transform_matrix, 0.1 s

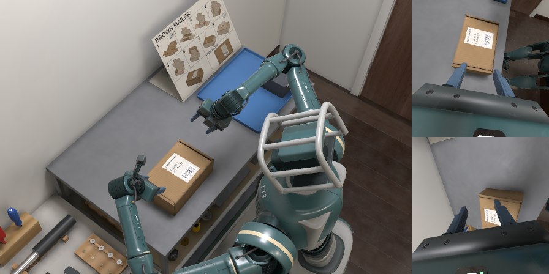R 446 -156 199, 51 2 -86, -86 -4 -51, 60. L 468 134 193, -8 -64 -77, -99 14 -1, 60. Base. Camera -81 859 1666, 27 -53 -80, -88 -47 2
right matrix: 0.046 -0.859 0.510 0.446 -0.999 -0.041 0.022 -0.156 0.002 -0.510 -0.860 0.199; gripper: 0.060
left matrix: -0.112 -0.991 -0.078 0.468 -0.758 0.135 -0.638 0.134 0.642 -0.012 -0.766 0.193; gripper: 0.060
base: 0.000 0.000 0.000

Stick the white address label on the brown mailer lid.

done
